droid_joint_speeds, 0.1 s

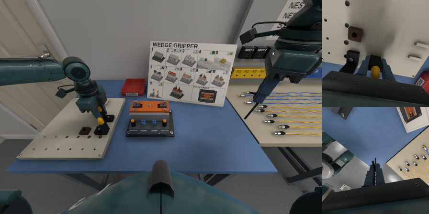R joints 131 61 -100 117 -61 107 1, 343 -266 1066, -2 -5 -100, 84 -55 0, 4. L joints 118 54 -121 110 102 -77 -40, 430 257 897, 0 0 -100, 100 0 0, 32. Torso joints 311. Base. Head 0 43. Camera 112 0 1244, 73 0 -68, 0 -100 0

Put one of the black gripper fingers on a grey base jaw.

[0.00, 0.00, 0.00, 0.00, 0.00, 0.00, 0.00, 1.00, 0.00, 0.00, 0.00, 0.00, 0.00, 0.00, 0.00, 1.00, 0.000, 0.000, 0.000, 0.00, 0.00, 0.00]
